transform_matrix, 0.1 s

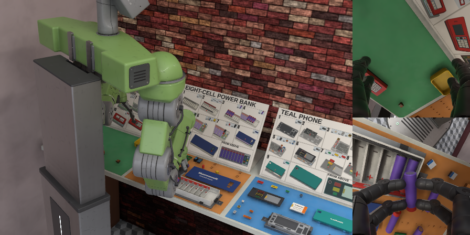R 318 31 43, -11 12 -99, -65 74 16, 12, tips 18 -15 130, 18 14 130, -18 14 130, -18 -14 130. L 338 456 111, 0 0 -100, 92 -39 0, 126, tips 18 74 147, 18 -74 147, -18 -74 147, -18 74 147. Base. Camera -628 -1095 1029, 58 68 -45, 77 -64 4
right matrix: -0.750 -0.652 -0.109 0.318 -0.661 0.740 0.123 0.031 0.000 0.165 -0.986 0.043; gripper: 0.012; thumb: 0.018 -0.015 0.130; index: 0.018 0.014 0.130; middle: -0.018 0.014 0.130; ring: -0.018 -0.014 0.130
left matrix: 0.388 0.922 -0.004 0.338 0.922 -0.388 -0.005 0.456 -0.006 -0.002 -1.000 0.111; gripper: 0.126; thumb: 0.018 0.074 0.147; index: 0.018 -0.074 0.147; middle: -0.018 -0.074 0.147; ring: -0.018 0.074 0.147
base: 0.000 0.000 0.000

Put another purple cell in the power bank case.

right matrix: -0.844 -0.526 -0.103 0.320 -0.536 0.831 0.151 0.007 0.006 0.183 -0.983 0.041; gripper: 0.000; thumb: 0.018 -0.011 0.128; index: 0.018 0.008 0.127; middle: -0.018 0.006 0.126; ring: -0.018 -0.007 0.127
left matrix: 0.388 0.922 -0.004 0.338 0.922 -0.388 -0.004 0.456 -0.005 -0.002 -1.000 0.111
